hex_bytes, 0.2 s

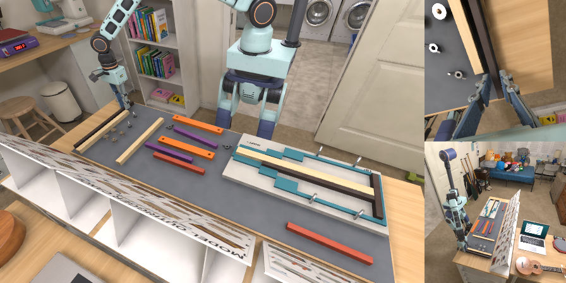R -424 564 824, 0 100 0, -91 0 42, 22. Base. Camera 610, -1 71 71, 100 1 0

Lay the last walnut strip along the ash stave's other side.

8008008007FE7E4800FFF800800800
